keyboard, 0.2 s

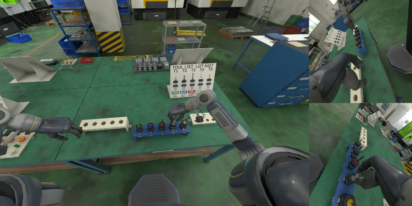R 124 551 329, 0 100 0, -98 0 18, 12, tips 15 32 125, 24 58 126, 6 60 125, -10 43 56, -22 42 51. L -399 487 196, 0 100 0, -94 0 -34, 40, tips 15 -19 124, 24 -74 125, 7 -74 125, -10 -40 66, -21 -39 60. Base. Camera 742, 0 77 64, 100 0 0

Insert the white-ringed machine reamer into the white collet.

R> a1 f4 x12
